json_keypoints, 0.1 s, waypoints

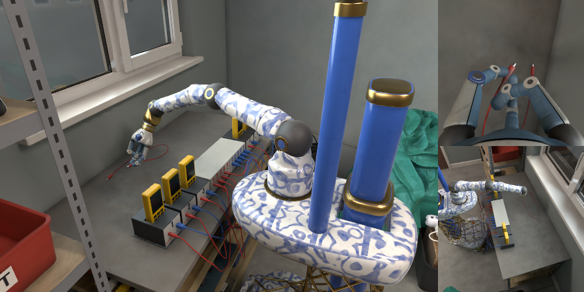R 730 2 846, 19 59 -79, 98 -16 12, 12, tips 0 -14 145, -18 -10 95, -4 6 144. Base. Camera -129 816 1501, 42 -78 -47, -89 -46 -4
{"arm": {"points": [707.0, -68.2, 940.0, 714.8, 4.9, 843.8, 745.9, -0.2, 847.7], "thumb": [0.0, -13.7, 145.0], "index": [-18.0, -10.2, 95.2], "middle": [-3.8, 6.1, 144.4]}, "base": [0.0, 0.0, 0.000]}

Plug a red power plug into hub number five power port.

{"arm": {"points": [673.5, -98.0, 964.5, 686.9, -25.8, 869.1, 706.5, -29.0, 871.5], "thumb": [0.0, -2.4, 139.6], "index": [-17.9, -9.9, 95.6], "middle": [1.7, -12.0, 135.6]}, "base": [-0.2, 0.6, 0.000]}
